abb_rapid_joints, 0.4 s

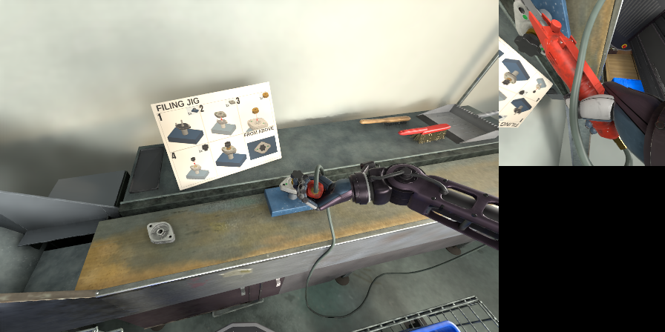R joints 85 45 -99 105 -28 40 -52, 445 41 224, 11 97 20, -44 22 -87, 0, tips 46 52 78, 22 44 97, 6 25 76, -6 23 78, -17 30 77. Torso joints 594. Base. Head 22 45. Camera 128 27 572, 66 26 -71, 37 -93 0
MoveAbsJ [85.0,44.9,-98.5,105.0,-27.6,39.9,-51.6], vmax, fine, tool0;
g_MoveTo 0.0;
Set_thumb [46.2,51.7,78.3];
Set_index [22.2,43.8,97.3];
Set_middle [5.8,24.6,75.6];
Set_ring [-6.4,23.0,78.1];
Set_little [-16.6,30.3,77.1];
Set_torso [593.6];
Set_base [0.0,0.0,0.0];
Set_head [21.6,45.1];

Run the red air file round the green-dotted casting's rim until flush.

MoveAbsJ [81.6,45.7,-95.6,101.5,-28.2,50.9,-62.1], vmax, fine, tool0;
Set_thumb [39.3,64.0,69.0];
Set_index [17.8,35.7,93.6];
Set_middle [4.9,25.0,71.6];
Set_ring [-6.3,21.5,74.2];
Set_little [-13.8,27.3,72.0];
Set_base [0.2,0.0,0.0];
Set_head [21.5,45.1];
